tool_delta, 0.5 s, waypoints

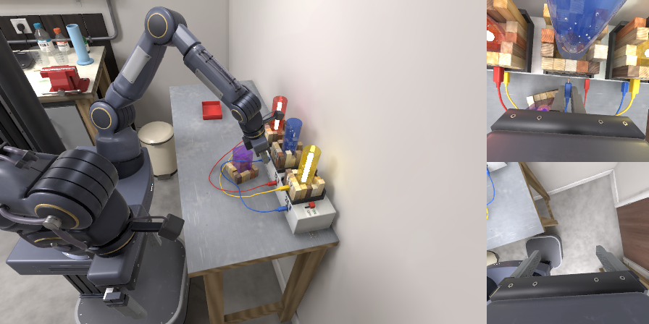R -144 461 199, 14 99 1, 3 0 -100, 110. L 98 638 681, 33 94 8, 24 -1 -97, 12. Base. Camera 754, 3 70 72, 100 -4 0

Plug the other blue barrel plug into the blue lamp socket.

R500500500 L511499504501500501488
